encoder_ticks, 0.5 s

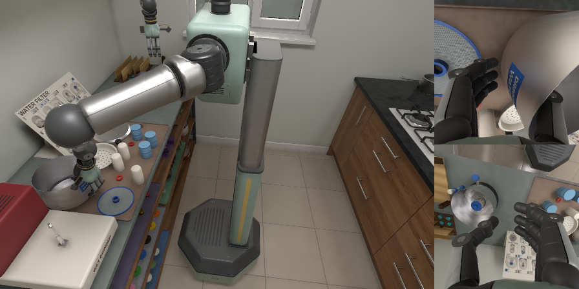R joints 141 66 -136 117 -84 17 27, 437 -402 1222, 0 -1 -100, -29 96 -1, 25, tips 0 -23 145, 23 21 147, 0 21 146, -23 20 146. L joints 82 45 -123 95 -39 -20 -49, 549 280 906, 28 -1 -96, 96 -7 28, 30, tips 0 25 145, 23 -22 147, 0 -22 147, -23 -22 147. Torso joints 922. Base. Camera -31 862 1723, 7 -75 -66, -99 -12 3
3657,2803,502,3374,1087,2242,2350,25,0,-23,145,23,21,147,0,21,146,-23,20,146,2979,2563,648,3125,1599,1821,1492,30,0,25,145,23,-22,147,0,-22,147,-23,-22,147,922,0,0,2048

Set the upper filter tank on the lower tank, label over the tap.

3657,2803,502,3374,1087,2242,2350,25,0,-22,145,23,21,147,0,21,146,-23,21,146,2979,2563,649,3125,1599,1821,1492,13,0,16,145,23,-13,147,0,-13,147,-23,-13,147,922,0,0,2048
